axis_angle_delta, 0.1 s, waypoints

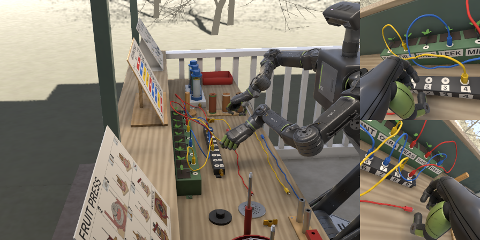R 441 -261 109, 7 -8 -99, 95 -31 9, 12, tips 17 28 107, 17 66 108, 6 43 74, -10 40 66, -21 39 59. L 535 54 89, 27 -24 -93, -87 -48 -12, 12, tips 17 -28 106, 17 -66 108, 7 -44 74, -10 -40 66, -21 -39 60. Base. Camera 811 1560 886, -4 -92 -40, -100 5 -2

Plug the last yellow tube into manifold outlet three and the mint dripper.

right position: -2.5 -0.8 -1.7; rotation: -0.83 0.28 0.49 13.5; gripper: 1.3; thumb: 0.0 0.0 0.0; index: 0.0 0.0 0.0; middle: 0.0 0.0 0.0; ring: 0.0 0.1 0.0; little: 0.0 0.0 0.0
left position: -3.3 5.0 0.6; rotation: 0.61 0.49 -0.62 22.4; gripper: 1.3; thumb: 0.1 0.0 0.0; index: 0.0 0.0 0.0; middle: 0.0 0.0 0.0; ring: 0.0 0.0 0.0; little: 0.0 0.0 0.0
base: 0.0 0.0 0.0
